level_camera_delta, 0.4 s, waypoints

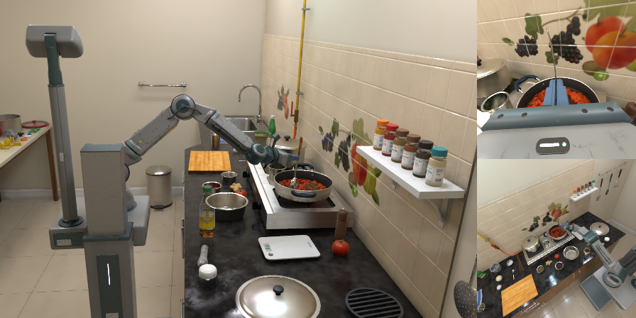R 271 556 1733, 83 21 52, 53 1 -85, 1. Base. Camera 861, 1 31 95, 100 -3 0

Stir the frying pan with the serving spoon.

R500500500500500500499 B500500500
